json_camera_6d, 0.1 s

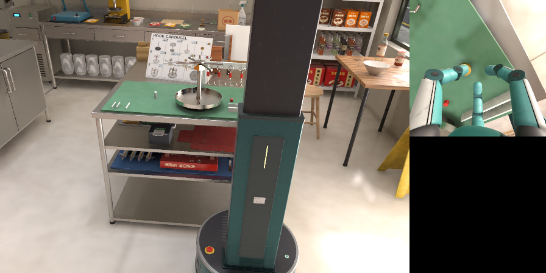R 329 -250 1896, -4 87 48, 28 47 -83, 36, tips 0 -29 152, 22 12 151, -21 12 151. Base. Camera 1558, 4 -87 -49
{"arm": {"position": [0.329, -0.250, 1.896], "rotation": [0.959, -0.100, 0.266, 0.281, 0.475, -0.834], "gripper": 0.036, "thumb": [0.000, -0.029, 0.152], "index": [0.022, 0.012, 0.151], "middle": [-0.021, 0.012, 0.151]}, "base": [0.000, 0.000, 0.000]}

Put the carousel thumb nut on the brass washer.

{"arm": {"position": [0.329, -0.245, 1.899], "rotation": [0.960, -0.103, 0.260, 0.277, 0.480, -0.832], "gripper": 0.042, "thumb": [0.000, -0.030, 0.153], "index": [0.026, 0.015, 0.153], "middle": [-0.025, 0.015, 0.153]}, "base": [0.000, 0.000, 0.000]}
